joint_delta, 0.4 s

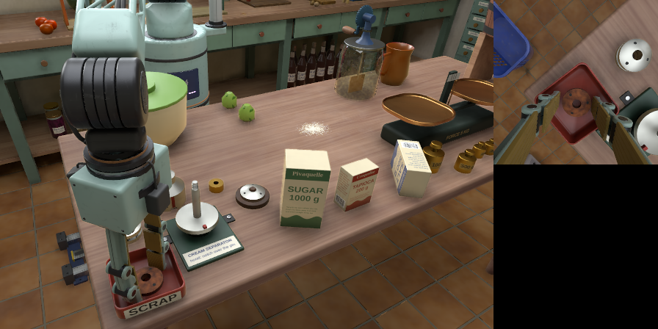R joints 22 64 60 -1 57 -63, 975 -384 29, -1 -1 -100, -66 75 0, 66. Torso joints 149. Camera 1420 -435 555, -72 40 -57, 48 88 2

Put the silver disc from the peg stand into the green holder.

R500489501500510500508
